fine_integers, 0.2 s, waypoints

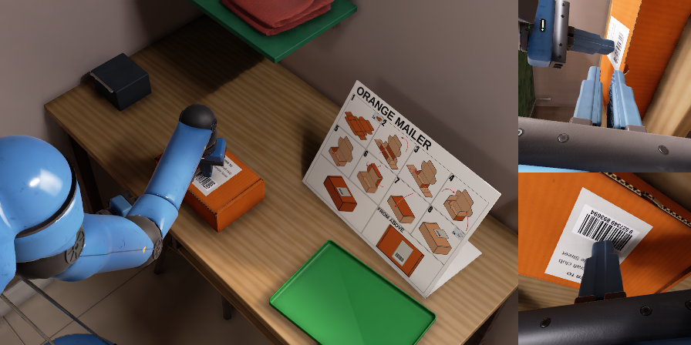R 568 70 93, 16 14 -98, -64 77 0, 0. L 428 64 120, 98 0 -17, -17 0 -98, 12. Base. Camera -46 -781 1381, 42 46 -78, 74 -68 0
56845,6988,9289,-10037,27692,1104,0,42842,6414,11997,-13343,13397,-11229,1224,0,0,0

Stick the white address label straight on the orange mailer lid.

55076,6964,8836,-10035,27669,1106,0,42704,6397,12068,-13320,13390,-11235,1224,6,2,0
